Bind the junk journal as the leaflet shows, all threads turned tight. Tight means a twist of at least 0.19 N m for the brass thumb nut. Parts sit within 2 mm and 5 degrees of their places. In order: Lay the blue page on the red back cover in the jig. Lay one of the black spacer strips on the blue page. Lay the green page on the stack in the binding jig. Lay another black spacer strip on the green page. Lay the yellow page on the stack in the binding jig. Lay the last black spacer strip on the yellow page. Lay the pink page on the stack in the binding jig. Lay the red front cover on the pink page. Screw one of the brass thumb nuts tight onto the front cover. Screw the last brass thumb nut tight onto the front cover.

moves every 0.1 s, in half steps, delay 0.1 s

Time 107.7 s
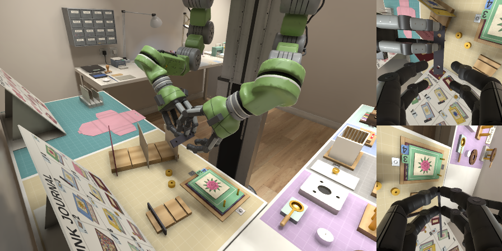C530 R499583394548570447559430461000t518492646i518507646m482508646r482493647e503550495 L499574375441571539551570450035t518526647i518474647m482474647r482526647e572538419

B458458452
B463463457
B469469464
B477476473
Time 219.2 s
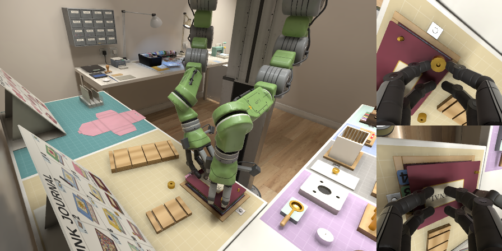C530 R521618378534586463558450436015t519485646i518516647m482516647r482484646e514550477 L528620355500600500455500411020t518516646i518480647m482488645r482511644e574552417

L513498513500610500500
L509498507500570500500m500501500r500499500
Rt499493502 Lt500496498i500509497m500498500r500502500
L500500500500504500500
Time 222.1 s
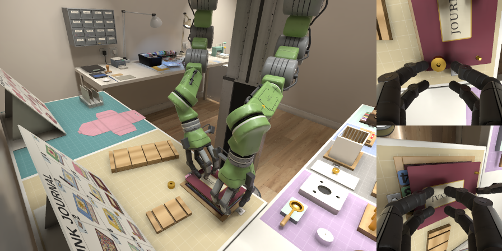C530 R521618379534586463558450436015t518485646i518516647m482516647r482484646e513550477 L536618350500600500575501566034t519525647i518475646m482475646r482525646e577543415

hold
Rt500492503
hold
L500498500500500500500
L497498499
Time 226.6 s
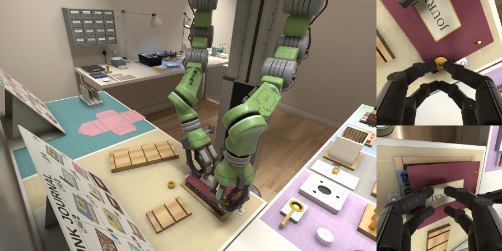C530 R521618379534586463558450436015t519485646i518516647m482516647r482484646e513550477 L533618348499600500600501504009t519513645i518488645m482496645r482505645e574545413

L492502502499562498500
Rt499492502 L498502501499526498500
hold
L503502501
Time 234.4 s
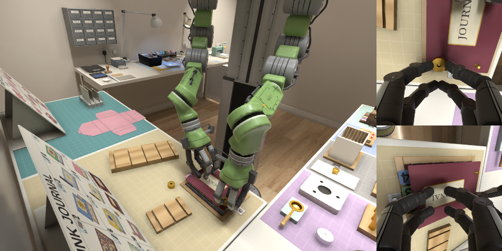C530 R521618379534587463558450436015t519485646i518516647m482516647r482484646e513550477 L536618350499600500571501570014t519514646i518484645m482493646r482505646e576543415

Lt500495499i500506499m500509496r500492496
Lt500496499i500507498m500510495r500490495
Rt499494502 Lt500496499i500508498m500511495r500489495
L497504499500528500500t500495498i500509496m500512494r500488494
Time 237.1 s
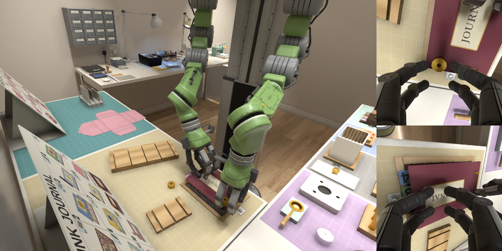C530 R521618379534587463558450436015t518485647i518516647m482516647r482484646e513550477 L536618350499600500562501579034t519525647i518475646m482475647r482524647e577543415

Lt500494500i500505500m500505500r500495500
hold
Lt500494500i500505500m500505500r500495500
Rt500493502 Lt500494500i500505500m500505500r500495500
Lt500494500i500505500m500505500r500495500
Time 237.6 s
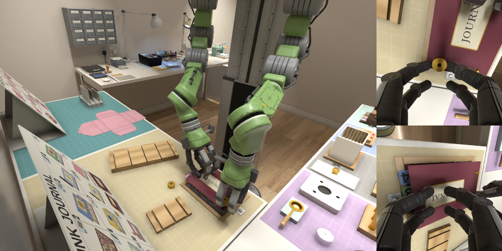C530 R521618379534587463558450436015t518485647i518516647m482516647r482484646e513550477 L536618350499600500562501579022t519518647i518480646m482480647r482519647e577543415

Lt500500499i500505500m500505500r500495500
Li500500499m500505500r500495500
Lt500500499m500505500r500495500
Li500499500m500505500r500495500
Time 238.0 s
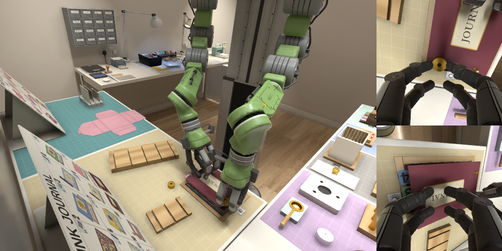C530 R521618379534587463558450436015t518485646i518516647m482516647r482484646e513550477 L536618350499600500562501579020t519518647i518482647m482486647r482513647e577543415

Lm500505500r500495500
Lm500505500r500495500
Lm500506500r500494500
Rt500494502 Lt500494498i500509497m500508496r500491496
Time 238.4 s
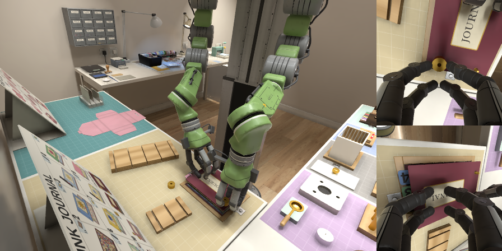C530 R521618379534587463558450436015t518484646i518516647m482516647r482484646e513550477 L536618350499600500562501579021t519518647i518481647m482492647r482508647e577543415

hold
Lt500493498i500509497m500508496r500492496
Li500507498
Li500506499
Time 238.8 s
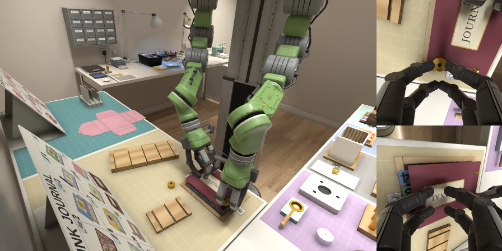C530 R521618379534587463558450436015t518485646i518516647m482516647r482484646e513550477 L536618350499600500562501579011t519514645i518486645m482493646r482505646e577542415

Lt500496499i500507498m500510496r500491496
Li500509497m500511495r500490495
Rt500493501 L497504499499528498500t500495498i500510496m500512494r500488494
L492504495499570498500t500494498i500511496m500513494r500487494
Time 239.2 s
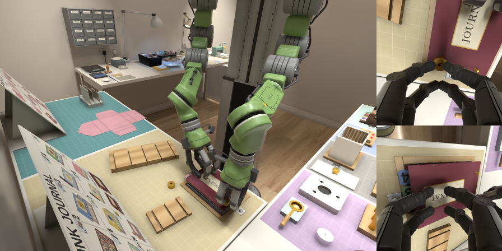C530 R521618379534586463558450436015t518485646i518516647m482516647r482484646e513550477 L536618350499600499567501574009t519512645i518487645m482494646r482505646e576543415

L492504495500570500500t500493497i500512495m500514493r500486493
L499504498500536500500t499492497i500513494m500516492r500485492
Rt500499500i500496498m500496498r500503499 L502504499t499491496i500514493m500517491r500483491
Rt500504499i500491496m500490496r500508497 Lt498490496i500516493m500518491r500482491
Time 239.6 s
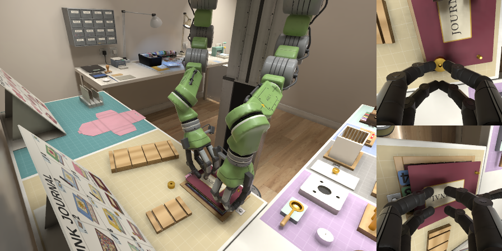C530 R521619379534586463558450436012t518485645i518514646m482514646r482485646e513550477 L535618349499600500587501549009t520512645i518487645m482494646r482505646e576543414

Rt500507498i500486495m500486495r500513496 L503504501499502498500t498489495i500517492m500519490r500481490
Rt500507497i500488495m500488495r500512495 L499504498499530498500t498488495i500518492m500520489r500480489
Rt500496502i500509503m500509503r500493503 L492504495500572500500t498487494i500519491m500521488r500479488
L492504495498572501500i500521490m500522487r500478487
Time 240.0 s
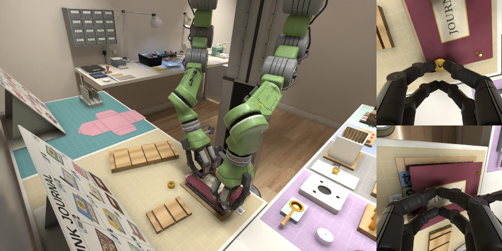C530 R521619379534587463558450436000t518490644i518505643m482507643r482492644e514550477 L534618349500600500596500527009t520512645i518487645m482495646r482505646e575543413

L496504498498538501500t499486493i500522489m500523486r500477486
Rt500496502i500504502 Lt499485493m500524486r500476486
Rt500496502r500497501 Li500524488m500525485r500475485
R500500500t500495502r500497501 L500500500500500500500t498483492i500525487m500526484r500474484
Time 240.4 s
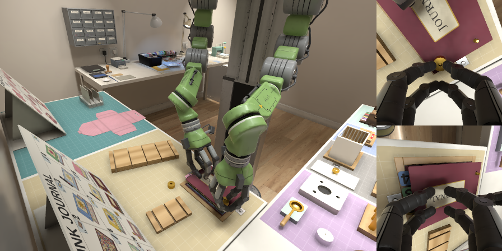C530 R521619379534586463558450436013t518487646i518516647m482516646r482486646e514550477 L533618348499600500599501512009t520512645i518487645m482495645r482505645e574544413

Rr500497501 Lt498483491i500526486m500527483r500473483
Rt500495502r500497501 Lt498482491i500527485m500528482r500472482
Rt500495502 Lt498481490i500528484m500529481r500471481
Lt498480490i500529483m500530480r500470480
Lt498479489i500530482m500531479r500469479
Rt499495502 Lt498478488i500531481m500532478r500468478
R499504503 Li500532480m500533477r500467477
R499506503t499494502 Lt498477487i500533479m500534476r500466476
R499508503 Lt498476486i500534478m500535475r500465474
R499510503t500494502 Li500535477m500536474r500464474
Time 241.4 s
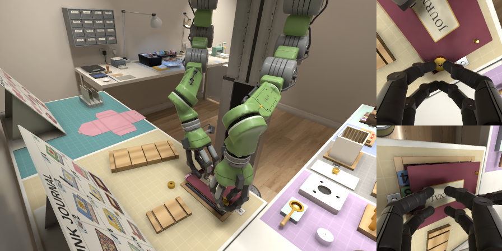C530 R521618379534586463558450436015t518485646i518516647m482516646r482484647e513550477 L533618348499600500599501512009t520512645i518487645m482495645r482504645e574544412

Lt498475485i500536476m500537473r500464473
Rt500493502
hold
hold
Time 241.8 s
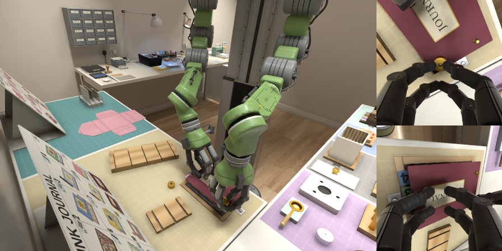C530 R521618379534586463558450436014t518486646i518516647m482516646r482485646e513550476 L533618348499600500599501512009t520512645i518488645m482495645r482504645e574544412

Rt500492503 L493498500498546501500
Rt500491503 L487498501498584501500
Rr500497501 L489500502500564500500
hold
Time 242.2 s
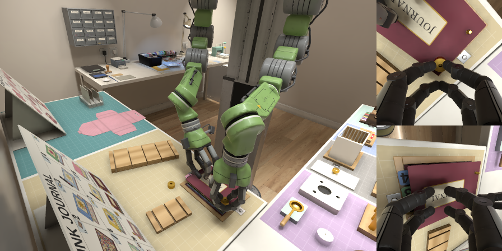C530 R521618379534586463558450436014t519486646i518516647m482516646r482484647e513550476 L532618349499600501597501475009t521512645i518487645m482495645r482504645e574545412

Rt499491503 L498500497498506501500
Rt499490503
hold
Lt497475486i500536477m500536474
Rt500490503 L498500497498506501500t498483491i500526485m500525483r500475483
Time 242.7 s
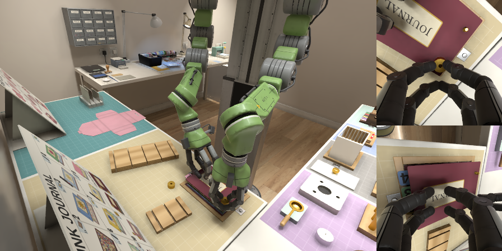C530 R521618379534586463558450436015t518485646i518516647m482516646r482484647e513550476 L531618349499600501596501473009t521512645i518487645m482495645r482504645e574545412

Rt500489503 L498500497498508501500t498499498i500506496m500501496r500500496
L498500497498502501500t498511501i500490501m500482501r500518501
L500500496500490500500t498514502i500487501m500480502r500520502
L508498498500454500500t499513502i500486502
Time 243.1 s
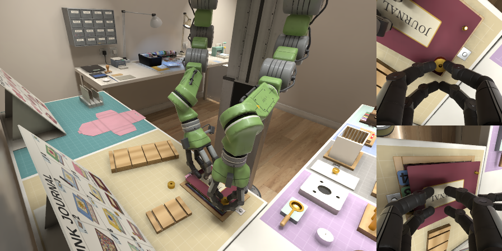C530 R521618378534586463558450436015t519485646i518516647m482516646r482484647e513550476 L531618349499600500596501472017t519518645i518484645m482487645r482513645e573545412

Rt499489503 L514498501500416500500t499504501i500493501m500492501
L516500504500398500500
L516500507502398499500
L515500510502398499500i500501500
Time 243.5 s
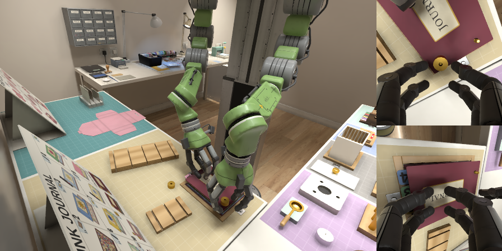C530 R521618378534586463558450436016t518484646i518516647m482516646r482483647e513550476 L534618349499600500595501531035t518525647i518474646m482475646r482525646e575543413

L512498509500404500500
L507500508500438500500
L502498503500478500500
Rt500490503 L501498502500496500500
